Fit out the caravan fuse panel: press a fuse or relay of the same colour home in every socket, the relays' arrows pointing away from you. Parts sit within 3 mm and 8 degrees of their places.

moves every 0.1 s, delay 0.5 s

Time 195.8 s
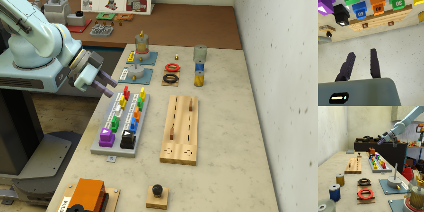C537 R471613419577563490513499599039e370528438

hold
hold
hold
hold
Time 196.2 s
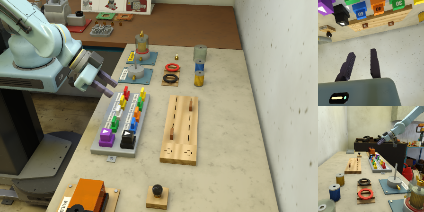C537 R471613419577563490513499599039e370528438

done
